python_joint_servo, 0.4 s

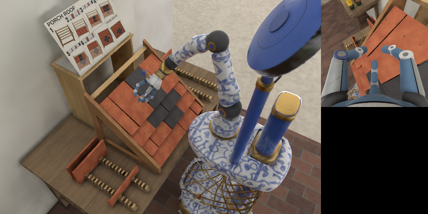R joints 21 18 12 124 74 53 2, 500 132 1069, 31 77 -56, 52 -63 -58, 40, tips 0 -28 146, 24 14 147, -24 14 147. Torso joints 570. Base. Camera -111 886 2173, 34 -53 -78, -85 -53 -1
arm.servo_j([0.359, 0.316, 0.214, 2.163, 1.284, 0.934, 0.030])
arm.gripper.move(0.040)
arm.move_thumb(0.000, -0.028, 0.146)
arm.move_index(0.024, 0.014, 0.147)
arm.move_middle(-0.024, 0.014, 0.147)
torso.move(0.570)
base.move(0.000, 0.000, 0.000)

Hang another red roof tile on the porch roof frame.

arm.servo_j([0.394, 0.278, 0.132, 1.955, 0.923, 1.123, 0.178])
arm.move_index(0.025, 0.014, 0.147)
